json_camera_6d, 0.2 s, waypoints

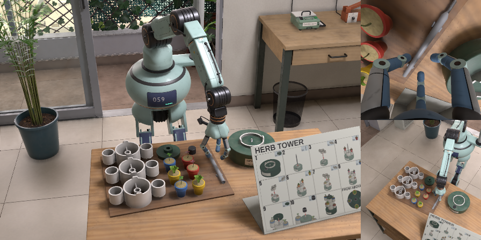R 144 134 1828, 1 87 49, 96 -14 23, 47, tips 0 -32 147, 27 16 147, -27 16 147. Base. Camera 1142, -2 -85 -52
{"arm": {"position": [0.144, 0.134, 1.828], "rotation": [-0.268, -0.467, 0.843, 0.963, -0.135, 0.231], "gripper": 0.047, "thumb": [0.000, -0.032, 0.147], "index": [0.027, 0.016, 0.147], "middle": [-0.027, 0.016, 0.147]}, "base": [0.000, 0.000, 0.000]}

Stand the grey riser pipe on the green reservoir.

{"arm": {"position": [0.142, 0.137, 1.834], "rotation": [-0.241, -0.497, 0.834, 0.970, -0.142, 0.196], "gripper": 0.048, "thumb": [0.000, -0.032, 0.147], "index": [0.028, 0.016, 0.147], "middle": [-0.028, 0.016, 0.147]}, "base": [0.000, 0.000, 0.000]}
